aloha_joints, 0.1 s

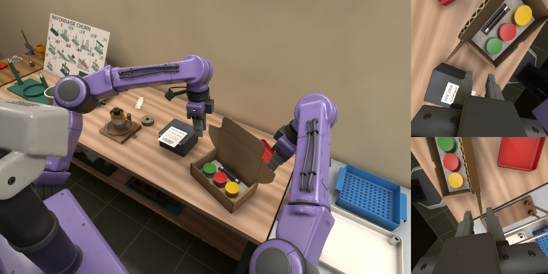R joints 131 18 62 51 0 -122 -15, 590 -142 199, 0 20 -98, 100 -6 -1, 26. L joints 136 24 61 72 -7 -113 17, 542 119 179, 2 -13 -99, -87 -49 4, 26. Torso joints 575. Base. Camera 95 -294 721, 55 48 -69, 70 -71 6
[2.382, 0.412, 1.071, 1.249, -0.121, -1.969, 0.291, 0.28, 2.278, 0.322, 1.077, 0.891, 0.001, -2.129, -0.258, 0.28, 0.575, 0.000, 0.000, 0.000]

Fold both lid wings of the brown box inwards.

[2.303, 0.386, 1.146, 1.116, -0.127, -2.041, 0.107, 0.28, 2.279, 0.324, 1.080, 0.891, -0.006, -2.121, -0.269, 0.28, 0.574, 0.000, 0.000, 0.000]
